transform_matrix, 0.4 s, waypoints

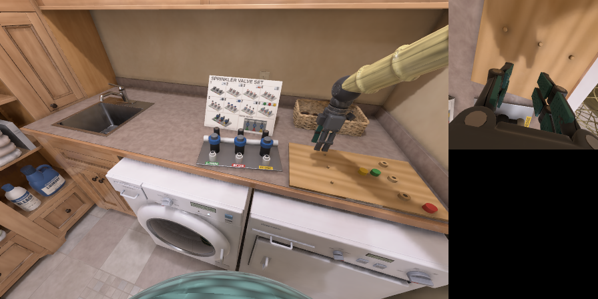R 725 -349 125, 0 1 -100, -99 11 0, 45. Base. Camera 135 7 558, 76 7 -65, 10 -100 0
matrix: -0.114 -0.994 -0.002 0.725 -0.993 0.114 0.010 -0.349 -0.009 0.003 -1.000 0.125; gripper: 0.045
base: 0.000 0.000 0.000

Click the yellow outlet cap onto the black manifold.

matrix: 0.132 -0.991 -0.001 0.686 -0.991 -0.132 0.006 -0.507 -0.006 0.000 -1.000 0.092
